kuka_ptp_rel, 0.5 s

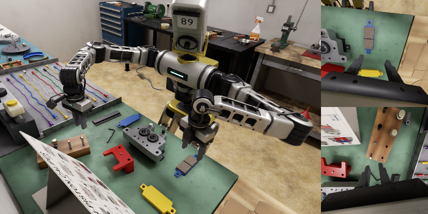R joints 102 24 -96 70 -79 93 34, 537 -132 138, -1 0 -100, 21 -98 0, 24. L joints 94 70 -78 126 101 -101 50, 336 266 140, 0 -1 -100, 14 99 -1, 62. Torso joints 361. Base. Camera 809 505 664, -63 -54 -56, -67 74 6

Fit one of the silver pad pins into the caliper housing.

R: PTP_REL {A1 -2.55, A2 -2.87, A3 -0.76, A4 -3.56, A5 -1.25, A6 -2.22, A7 -0.83}
L: PTP_REL {A1 -0.27, A2 4.06, A3 0.72, A4 -4.69, A5 -1.19, A6 -1.61, A7 -1.34}
